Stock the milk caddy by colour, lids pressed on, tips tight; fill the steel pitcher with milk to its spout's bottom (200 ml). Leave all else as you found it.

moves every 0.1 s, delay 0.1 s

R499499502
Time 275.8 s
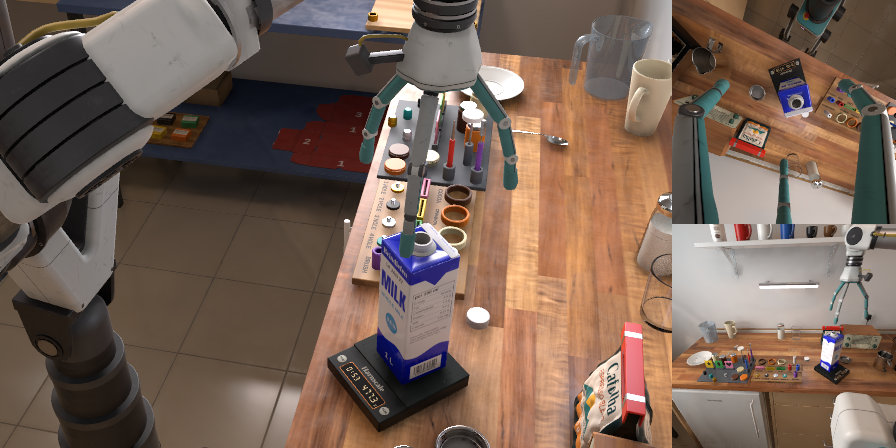C540 R527631423500600500532500595175t500404700i583548700m417548700e452575372

B500502500
B499509501
B498518502
B498527503
B497535504
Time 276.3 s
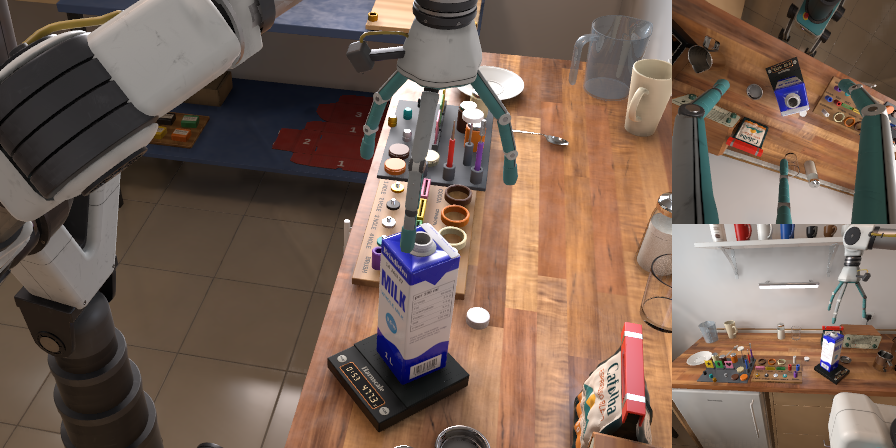C540 R528631428500600501531499595175t500404700i583548700m417548700e455575380

B497543505
B496550506
B495556507
B494561508
B494565508
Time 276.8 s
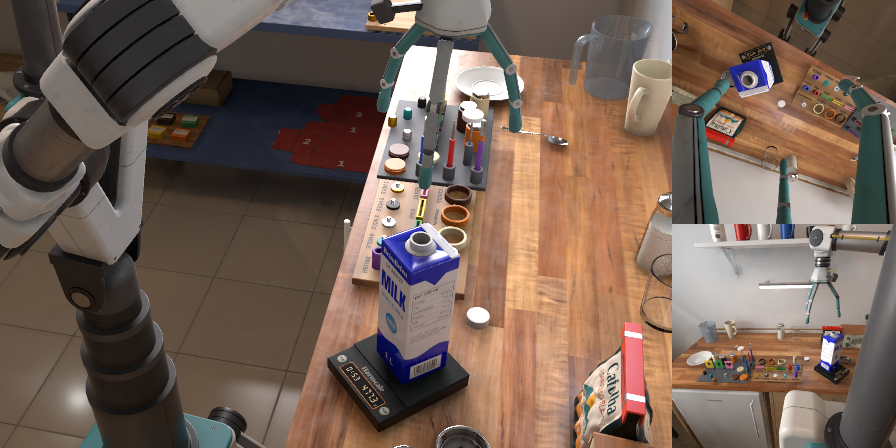C540 R536632459500600500529500596175t500404700i583548700m417548700e463575408

B494569508
B494571508
B494572509
B494572509
B494571509
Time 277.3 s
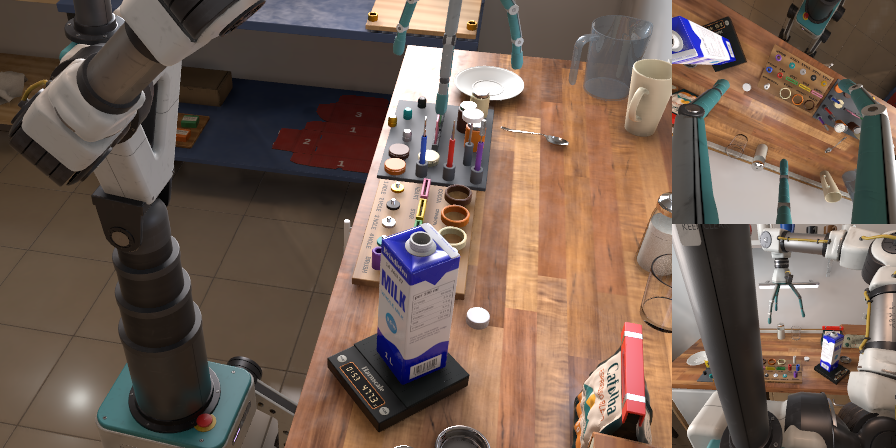C540 R544632500500600500526500597175t500404700i583548700m417548700e473575446

B494569508
B494566508
B494561508
B495556507
B496549506
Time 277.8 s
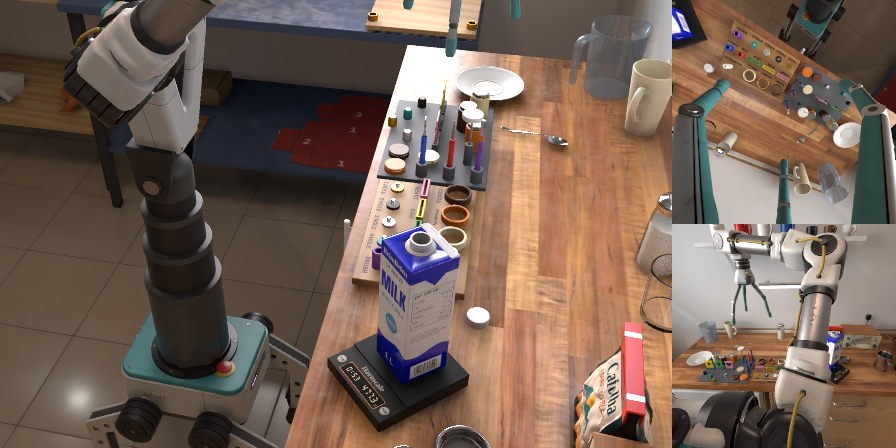C540 R551631537500600500523500597175t500404700i583548700m417548700e480575480

B497542505
B497534504
B498526503
R498499497 B499518502
B499509501
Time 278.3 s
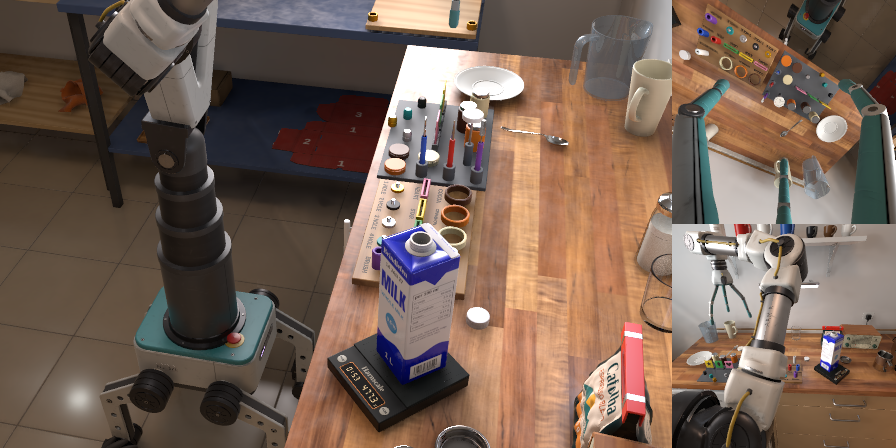C540 R554631556500600500522500598175t500404700i583548700m417548700e484575497

hold
hold
hold
hold
hold
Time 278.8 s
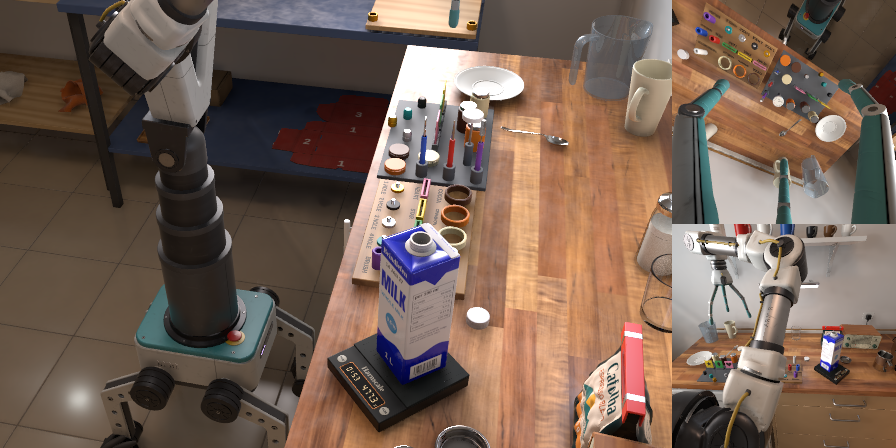C540 R554632555500600501522500598175t500404700i583548700m417548700e484575497

hold
R496501501t500504500i497498500m503498500
R493503497500499500500t500509500i492495500m508495500
R491504493500498500500t500512500i490494500m510494500
R489505492t500511500i490495500m510495500
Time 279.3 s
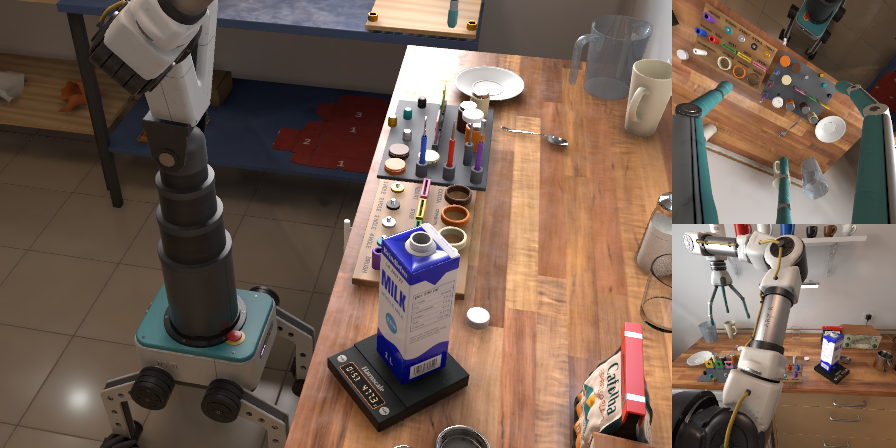C540 R552632555500600500521500598161t500413700i575543700m425543700e483575496

R488508490500498500500t500511500i490495500m510495500
R486512489500497500500t500511500i490495500m510495500
R485516488500497500500t500511500i491494500m509494500
R484519488500497500500t500511500i491494500m509494500e491506478
R486522489500497500500t500511500i491494500m509494500e492506480
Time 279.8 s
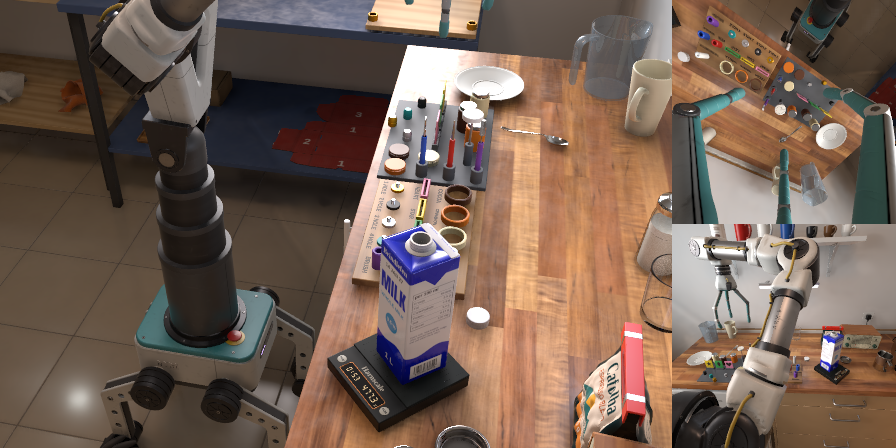C540 R547638550500600501517499598126t500431700i560535700m440535700e480577488

R488525491t500511500i490495500m510495500
R491528494t500511500i490495500m510495500
R493530496500499500500t500511500i490494500m510494500
R495531497499499500500t500511500i490494500m510494500
R496531499t500512500i490494500m510494500e503510490
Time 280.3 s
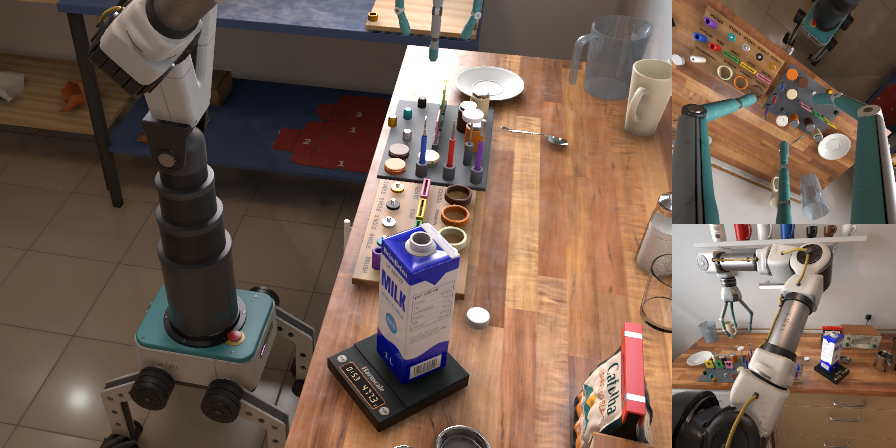C540 R544649547500600500515500599089t500449700i545526700m455526700e479580482

R496532499t500512500i490494500m510494500e503509492
R497532500t500512500i490494500m510494500e504510492
R498532501t500512500i489494500m511494500e505511493
R499532501t500513500i489494500m511494500e506511493
R499531502t500513500i489494500m511494500e506511494
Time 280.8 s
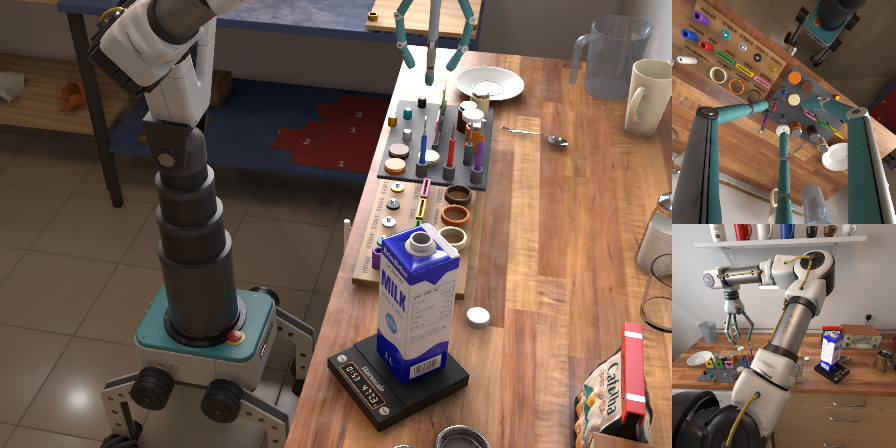C540 R543662546500600500515500599051t500469700i528516700m472516700e481584480

R498530501t500513500i489494500m511494500e506511494
R499529501t500506500i490494500m510494500e506511495
R499527501t500505500i495497500m505497500
R499523501t500504499i496498499m504498499
R499518501t500512496i488493495m512493495
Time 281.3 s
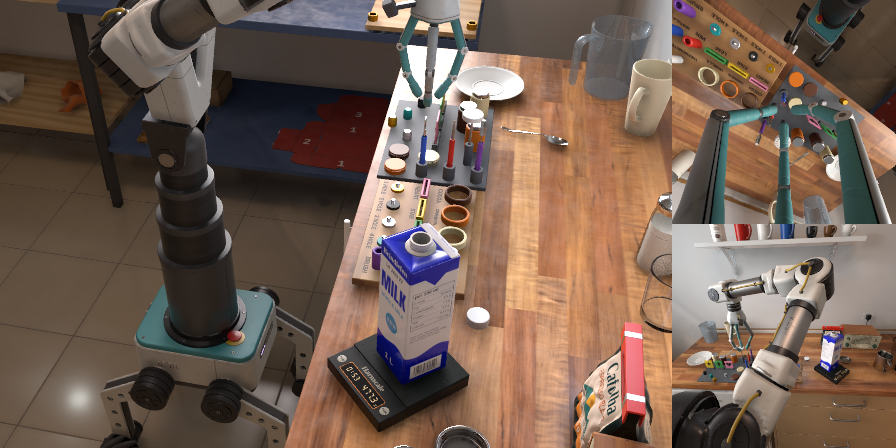C540 R543674546500600500515500599023t500483700i516509700m484509700e483588478

R499514501t500501500i499499500m501499500
R499512502t500497501
R499508502
hold
hold
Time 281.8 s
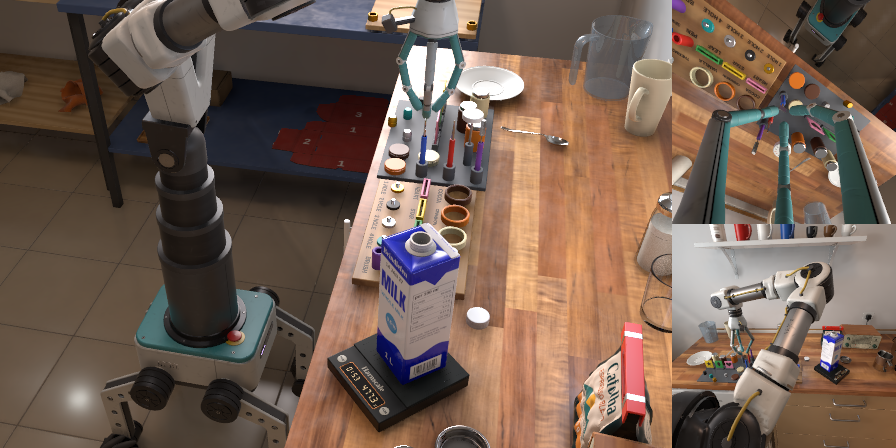C540 R543679546500600500515500599020t500484699i514508700m485508700e484589478

hold
hold
hold
hold
R499499501
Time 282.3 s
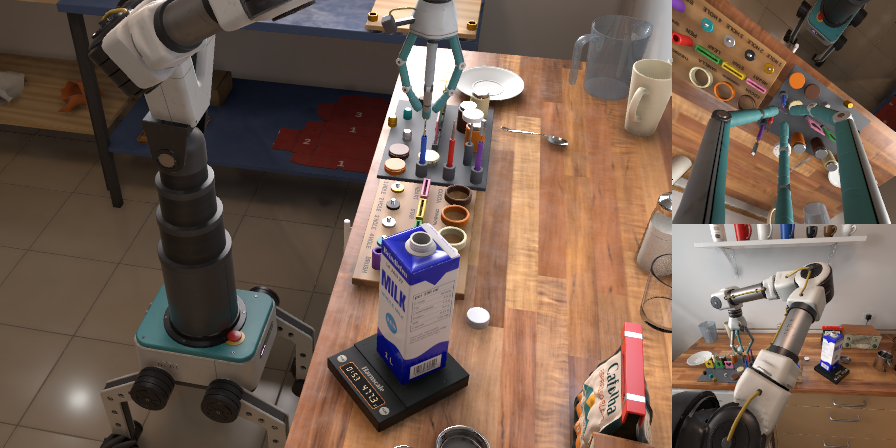C540 R543679546500600500515500599021t500483699i515508700m485508700e484590478

hold
R498498501
hold
hold
hold
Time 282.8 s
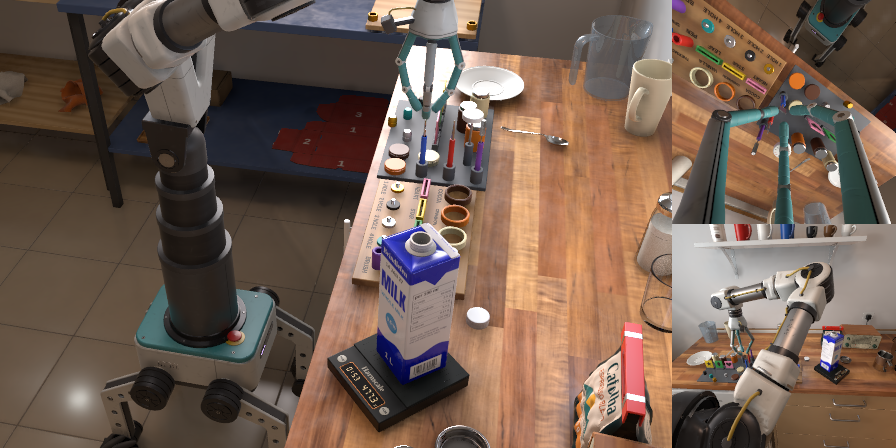C540 R543679546500600500515500599021t500483699i515508700m485508700e484589478

hold
R499505502
R499512501
R499521501e505507498
R499527500e506509498
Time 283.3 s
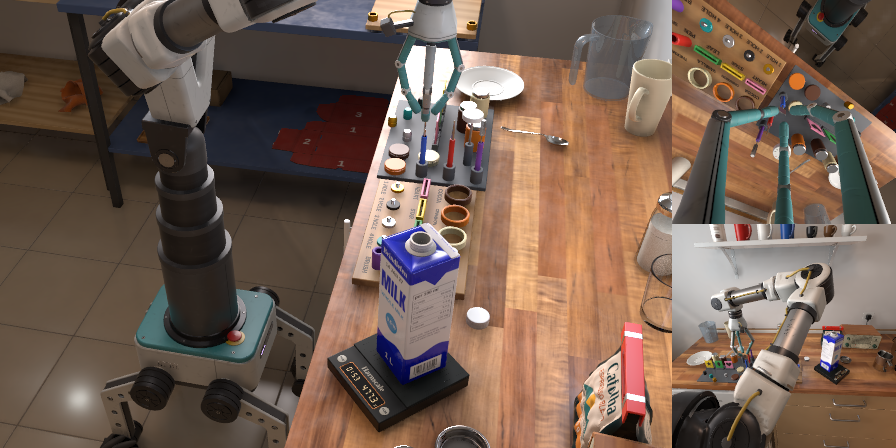C540 R543682546500600500515500599021t500483699i515508700m485508700e485591477

R499530500e507511497
R498531500e507513496
R498527500e506512496
R498521500e505510497
R499513501
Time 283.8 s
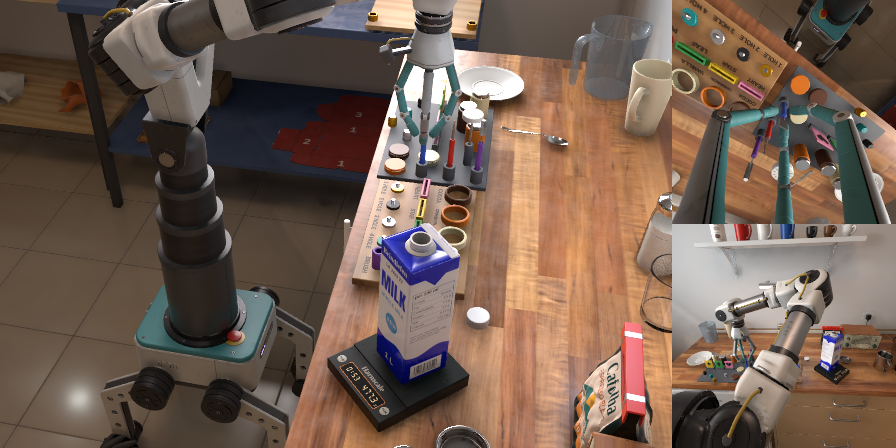C540 R542693545500600500515500599021t500483699i515508700m485508700e488594477

R499506501
hold
hold
hold
Rt500502500i497499500m503499500
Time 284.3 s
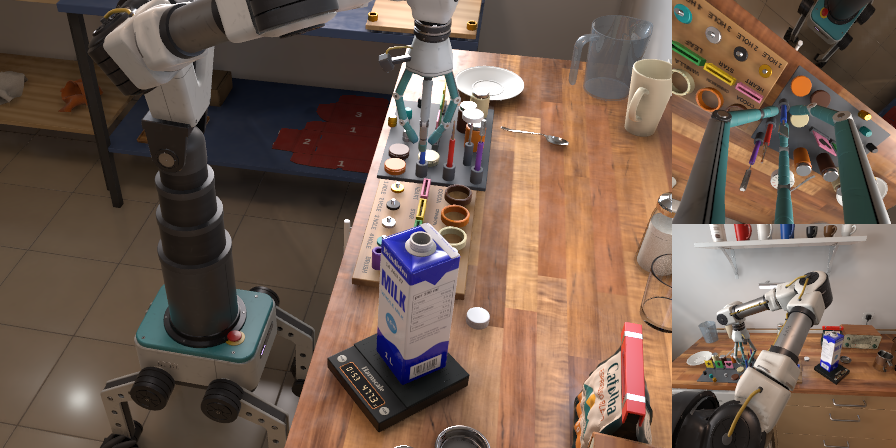C540 R542695545500600500515500599021t500483699i515508700m485508700e488595477

Rt500505500i495497500m505498500
Rm505497500
Rt500505500i495497500m504497500
Rt500501500i498499499m502498499
Rt500507497i490495496m509494496
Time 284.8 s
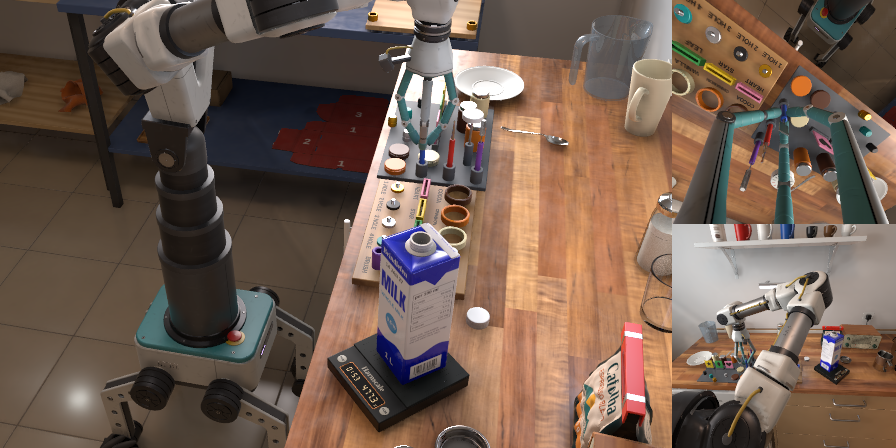C540 R542695545500600500515500599008t500489700i509505700m491505700e488595477

Rt500513495i483490492m517490492
Rt500517493i479488490m522488490
Ri480487490
Rm520489491
hold
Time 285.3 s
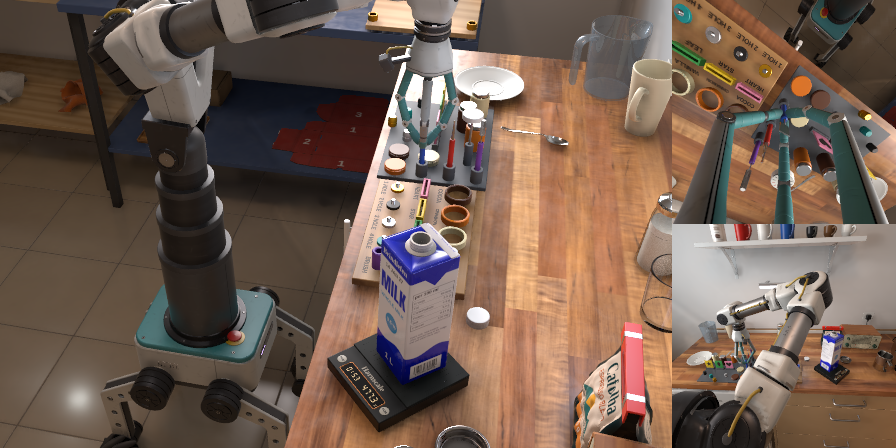C540 R542695545500600500515500599004t500491698i507505699m493504698e488595477

hold
R499490501
R499481501
R499469501
R498460498500499500500e487487497
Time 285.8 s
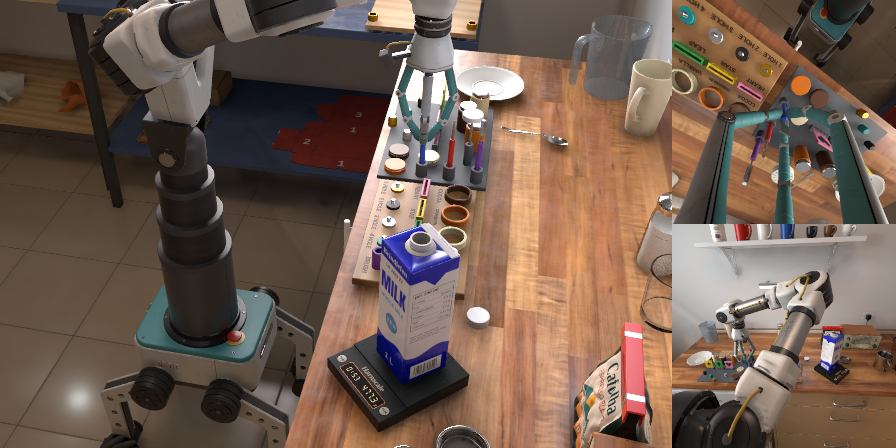C540 R542691545500600500515500599004t500491698i507505699m493504698e487594477

R497451489500498500500e481485493
R496445477500497500500e474486485
R494449462500496500500e469493475
R492459448500495500500e465501466
R490473437499493501500e463509461
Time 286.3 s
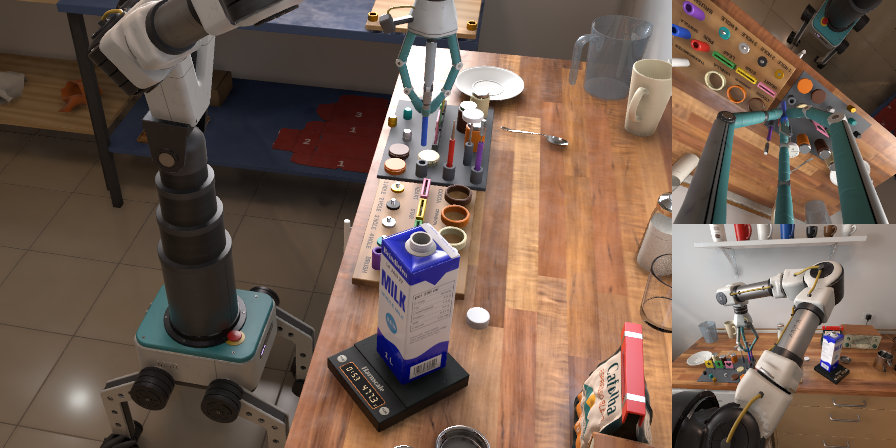C540 R541672535501600500511500599004t500491698i507505699m493504698e476589470

R489484432499493501500e463516459
R489492429499492500500e463522459
R489497429499492500500e463524461
R489500429499492500500e463526463
R489501429499492500500e464527467
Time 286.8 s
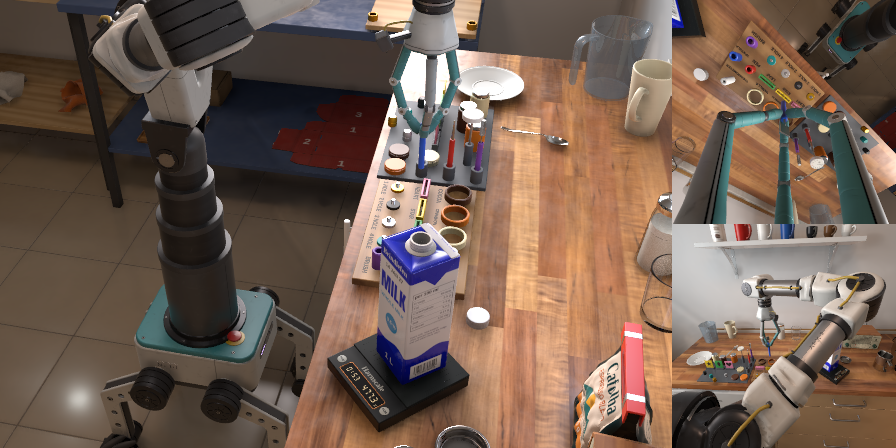C540 R537668507500600500500500600004t500491698i507505699m493504698e461597454

R489505429499493500500e465528470
R490511431499493500500e466530472
R491522437499494500500e471530476
R491532447499494500500
R494535464
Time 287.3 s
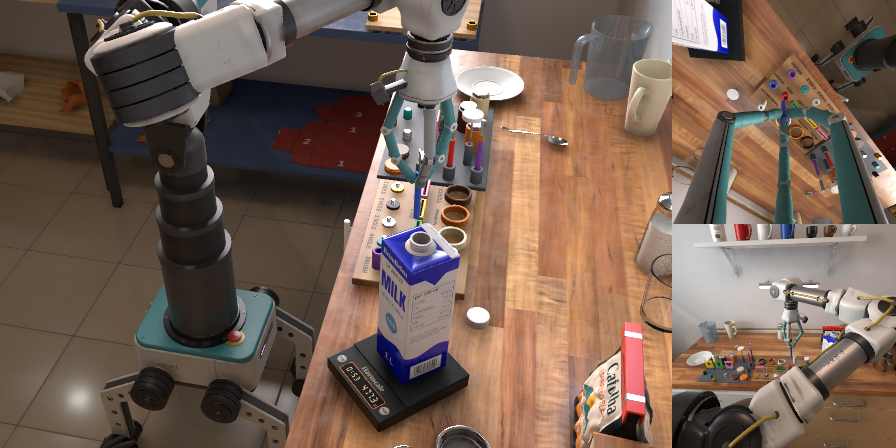C540 R532674480500600500491500600004t500491698i507505699m493504698e448608444

R496532480
R498521493499499500500
hold
hold
hold
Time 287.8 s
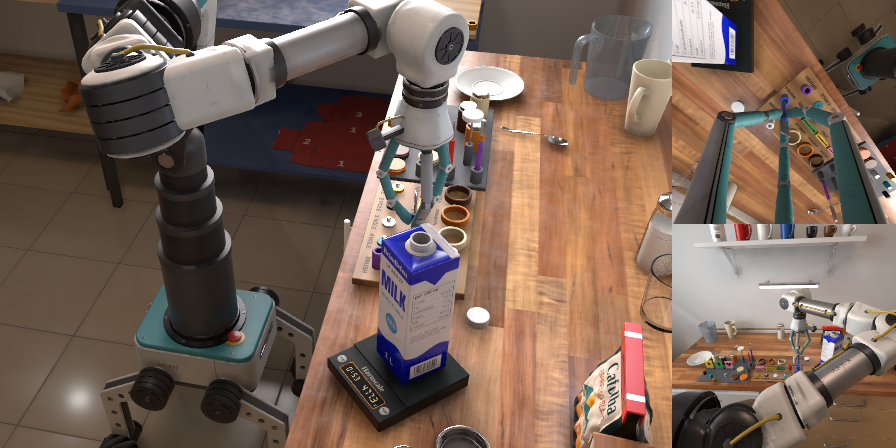C540 R531683474500600500488500599004t500491698i507505699m493504698e446613442

Ri480486490
hold
hold
hold
hold
